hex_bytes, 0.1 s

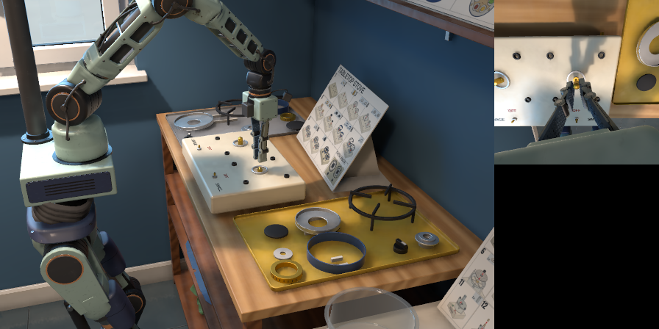R 31 712 1516, 0 100 0, 52 0 -85, 14. Base. Camera 1667, 0 44 90, 100 1 0

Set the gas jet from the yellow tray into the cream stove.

800803815800800800FF8800800800
